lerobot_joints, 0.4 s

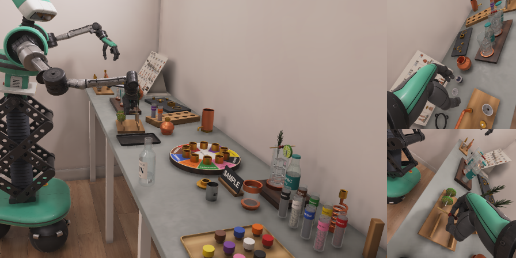R joints 47 57 -22 65 96 -98 -89, 490 -432 74, 1 0 -100, 8 100 0, 0, tips 18 35 106, 19 55 108, 7 43 69, -10 41 61, -22 40 56. L joints 66 75 -40 97 96 -75 -17, 520 359 243, 0 -1 -100, -82 57 -1, 52, tips 15 -13 124, 24 -80 125, 6 -80 125, -10 -40 66, -21 -39 59. Torso joints 238. Base. Camera 178 -2133 568, 35 89 -30, 94 -34 7
{"right_j1.pos": 46.7, "right_j2.pos": 57.0, "right_j3.pos": -22.4, "right_j4.pos": 65.5, "right_j5.pos": 95.5, "right_j6.pos": -98.2, "right_j7.pos": -89.3, "right_grip.pos": 0, "right_thumb_x.pos": 17.6, "right_thumb_y.pos": 35.0, "right_thumb_z.pos": 105.9, "right_index_x.pos": 18.7, "right_index_y.pos": 55.3, "right_index_z.pos": 107.8, "right_middle_x.pos": 6.6, "right_middle_y.pos": 43.4, "right_middle_z.pos": 68.6, "right_ring_x.pos": -10.0, "right_ring_y.pos": 40.9, "right_ring_z.pos": 61.3, "right_little_x.pos": -21.8, "right_little_y.pos": 40.5, "right_little_z.pos": 55.5, "left_j1.pos": 66.0, "left_j2.pos": 75.1, "left_j3.pos": -39.6, "left_j4.pos": 97.0, "left_j5.pos": 95.9, "left_j6.pos": -74.6, "left_j7.pos": -16.9, "left_grip.pos": 54, "left_thumb_x.pos": 14.6, "left_thumb_y.pos": -13.3, "left_thumb_z.pos": 124.2, "left_index_x.pos": 23.8, "left_index_y.pos": -80.0, "left_index_z.pos": 125.2, "left_middle_x.pos": 6.5, "left_middle_y.pos": -80.0, "left_middle_z.pos": 125.3, "left_ring_x.pos": -9.8, "left_ring_y.pos": -40.1, "left_ring_z.pos": 65.6, "left_little_x.pos": -21.2, "left_little_y.pos": -39.0, "left_little_z.pos": 59.4, "t1.pos": 237.6, "forward.pos": 0.0, "left.pos": 0.0, "turn_left.pos": 0.0}

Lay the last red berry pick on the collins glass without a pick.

{"right_j1.pos": 43.0, "right_j2.pos": 62.0, "right_j3.pos": -20.1, "right_j4.pos": 86.3, "right_j5.pos": 101.5, "right_j6.pos": -96.4, "right_j7.pos": -72.6, "right_grip.pos": 0, "right_thumb_x.pos": 18.1, "right_thumb_y.pos": 36.8, "right_thumb_z.pos": 104.7, "right_index_x.pos": 18.8, "right_index_y.pos": 53.8, "right_index_z.pos": 107.3, "right_middle_x.pos": 6.5, "right_middle_y.pos": 43.4, "right_middle_z.pos": 68.4, "right_ring_x.pos": -10.1, "right_ring_y.pos": 41.0, "right_ring_z.pos": 62.0, "right_little_x.pos": -21.5, "right_little_y.pos": 40.5, "right_little_z.pos": 55.4, "left_j1.pos": 66.1, "left_j2.pos": 75.0, "left_j3.pos": -39.6, "left_j4.pos": 96.9, "left_j5.pos": 95.8, "left_j6.pos": -74.7, "left_j7.pos": -16.9, "left_grip.pos": 54, "left_thumb_x.pos": 14.7, "left_thumb_y.pos": -13.0, "left_thumb_z.pos": 124.2, "left_index_x.pos": 23.7, "left_index_y.pos": -80.2, "left_index_z.pos": 125.2, "left_middle_x.pos": 6.5, "left_middle_y.pos": -80.1, "left_middle_z.pos": 125.2, "left_ring_x.pos": -9.9, "left_ring_y.pos": -40.2, "left_ring_z.pos": 65.8, "left_little_x.pos": -21.0, "left_little_y.pos": -39.6, "left_little_z.pos": 58.6, "t1.pos": 237.1, "forward.pos": 0.0, "left.pos": 0.0, "turn_left.pos": 0.0}
